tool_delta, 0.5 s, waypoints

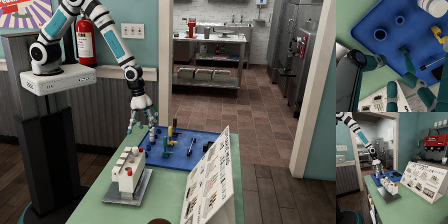R -94 590 1227, 23 97 -13, 93 -25 -25, 37, tips 0 -27 147, 113 -37 129, 16 22 147, -15 21 147, -113 -37 129. Camera 756, 0 39 92, 100 -1 0

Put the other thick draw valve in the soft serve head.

R614482523529508496501i500500500m500499499r500501499l500500500
